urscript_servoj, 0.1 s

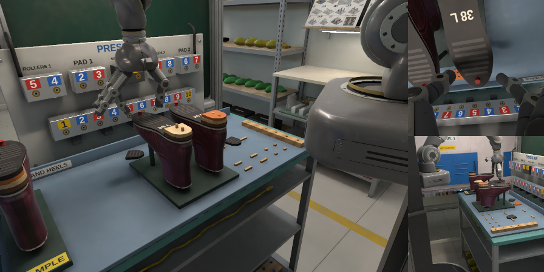R joints 1 35 3 98 -21 53 -66, 644 2 241, 5 -5 -100, 53 85 -2, 75, tips 0 -50 176, 30 124 157, 0 48 178, -30 123 159. Torso joints 850. Base. Camera 108 547 479, 47 -78 -42, -86 -51 -2
servoj([0.0094, 0.6043, 0.0503, 1.7030, -0.3584, 0.9182, -1.1454])
rq_move(129)
set_thumb([0.000, -0.050, 0.176])
set_index([0.030, 0.124, 0.157])
set_middle([0.000, 0.048, 0.178])
set_ring([-0.030, 0.123, 0.159])
set_torso([0.850])
set_base([0.000, 0.000, 0.0000])

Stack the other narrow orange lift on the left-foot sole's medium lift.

servoj([0.0537, 0.7200, 0.0543, 1.5427, -0.3592, 0.9673, -1.2087])
rq_move(128)
set_thumb([0.000, -0.051, 0.176])
set_ring([-0.030, 0.125, 0.156])
